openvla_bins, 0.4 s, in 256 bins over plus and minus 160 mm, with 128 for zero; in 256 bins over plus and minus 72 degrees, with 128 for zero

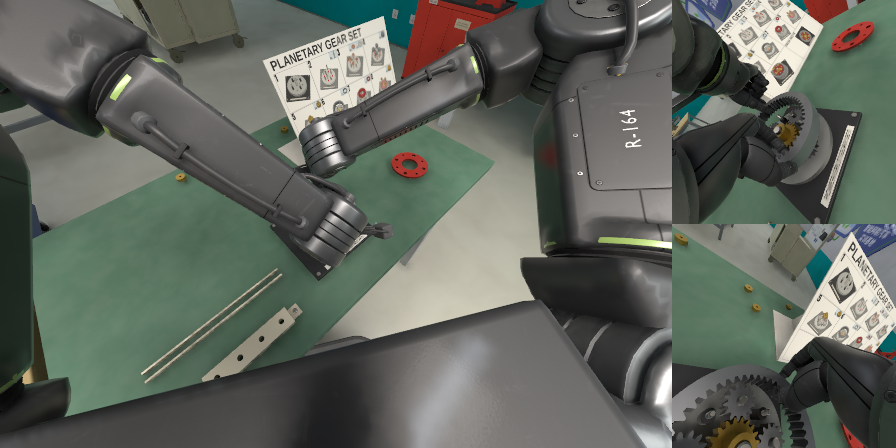R -46 -92 527, 0 54 84, -22 -82 53, 2, tips 13 29 104, 14 49 105, 6 38 52, -9 36 47, -18 35 43. L -17 18 456, -1 54 84, 21 82 -53, 1, tips 13 -30 104, 13 -48 105, 5 -38 53, -9 -36 47, -18 -35 42. Base. Head -13 57. Camera 485, 0 -54 -84

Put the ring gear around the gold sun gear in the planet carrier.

128 128 129 128 128 128 0 128 128 128 128 128 128 128 128 128 128 128 128 128 128 128 128 128 128 128 128 128 0 128 128 128 128 128 128 128 128 128 128 128 128 128 128 128 128 128 128 128 128
